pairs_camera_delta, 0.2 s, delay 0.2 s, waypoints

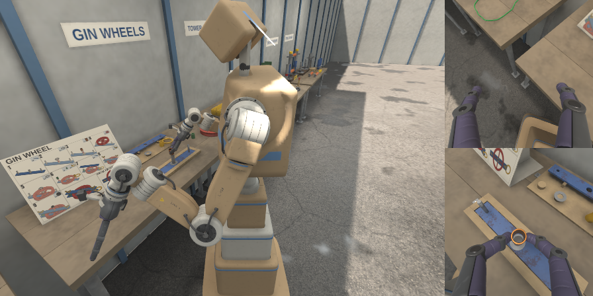R -277 11 1145, -57 75 33, -18 -50 85, 20, tips 0 -19 146, 0 17 146. L -363 250 615, -48 83 29, -32 -47 83, 126, tips 0 75 146, 0 -74 147. Base. Camera 678, -4 -86 -51

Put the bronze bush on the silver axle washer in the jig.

R: position x=+3 y=+8 z=+5 rotation rx=+0.0 ry=+0.0 rz=+0.0 grip=-15 thumb thumb_x=+0 thumb_y=+16 thumb_z=-6 index index_x=+0 index_y=-24 index_z=-11 | L: position x=+0 y=+0 z=+0 rotation rx=-0.2 ry=+0.1 rz=+0.1 index index_x=+0 index_y=+0 index_z=+0 | base forward=+0 left=+0 turn_left=+0.1
